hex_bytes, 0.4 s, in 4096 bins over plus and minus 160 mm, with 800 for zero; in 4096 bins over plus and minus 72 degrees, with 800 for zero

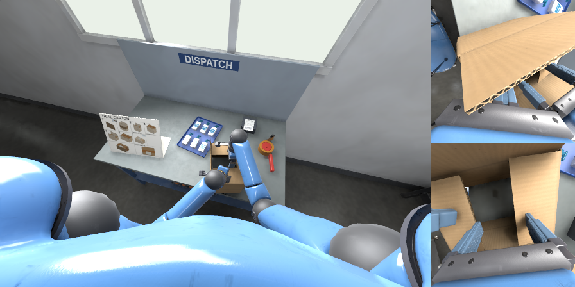R 87 755 380, -7 100 3, -2 -3 100, 92. L 51 754 282, 25 87 43, 35 -50 79, 0. Base. Camera 975, 0 84 54, 100 0 0

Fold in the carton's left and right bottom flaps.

7FB8028098058018080118198445BC8BB7A558BFEB805801800
